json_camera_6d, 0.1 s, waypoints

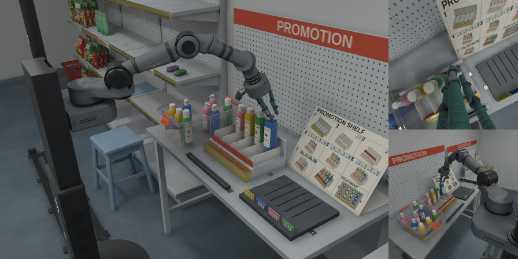R 337 -65 1643, 47 69 55, 65 16 -74, 31. Base. Camera 944, -5 -89 -45
{"arm": {"position": [0.337, -0.065, 1.643], "rotation": [0.601, -0.709, 0.370, 0.648, 0.160, -0.745], "gripper": 0.031}, "base": [0.000, 0.000, 0.000]}

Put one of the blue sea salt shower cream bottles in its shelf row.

{"arm": {"position": [0.337, -0.061, 1.647], "rotation": [0.596, -0.713, 0.369, 0.652, 0.161, -0.741], "gripper": 0.001}, "base": [0.000, -0.001, 0.000]}
